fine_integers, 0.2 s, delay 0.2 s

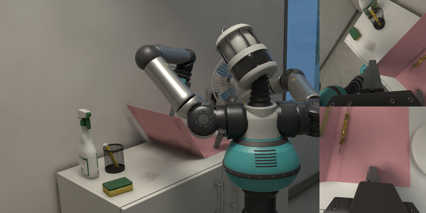R 494 105 15, 30 30 -91, 71 -71 0, 0. L 307 289 224, -30 30 -91, 95 5 -30, 0. Camera -1286 226 665, 97 7 -25, 5 -100 -5
49379,10492,1494,-26962,-11144,-5956,0,30676,28853,22397,-19053,-19176,56,0

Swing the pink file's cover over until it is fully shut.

49239,10519,1102,-26978,-11159,-5835,0,31399,28143,22779,-19141,-19253,2,0
